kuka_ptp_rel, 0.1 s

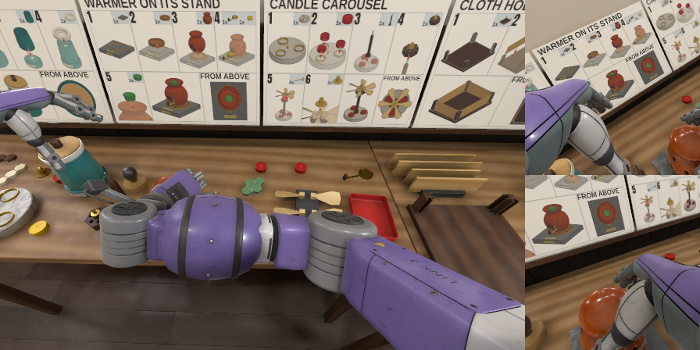R joints 64 -10 -84 88 -7 -100 138, 447 208 324, 47 46 -75, 74 -67 5, 96, tips 15 -12 123, 21 106 124, 4 106 126, -13 107 122. L joints 134 93 -117 113 96 -40 7, 455 345 465, 18 -27 -95, -94 22 -24, 96, tips 15 12 123, 21 -104 125, 4 -106 126, -13 -107 122. Torso joints 505. Base. Head 0 48. Camera 120 0 738, 67 0 -74, 0 -100 0

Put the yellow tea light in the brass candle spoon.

R: PTP_REL {A1 1.84, A2 0.13, A3 -0.11, A4 2.00, A5 1.92, A6 -2.07, A7 0.36}
L: PTP_REL {A1 -0.04, A2 0.00, A3 -0.05, A4 -0.04, A5 0.03, A6 0.05, A7 -0.06}
